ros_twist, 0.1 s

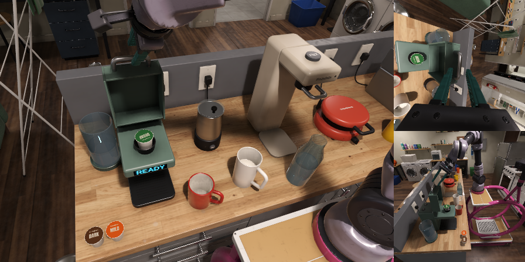R 627 351 1380, 66 16 -73, 74 -1 67, 32. Camera 115 397 1661, 64 -26 -72, -32 -95 5

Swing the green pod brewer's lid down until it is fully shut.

twist: {linear: {x: 0.046, y: 0.011, z: -0.053}, angular: {x: 0.00, y: 0.00, z: 0.04}}
gripper: {position: 0.032}
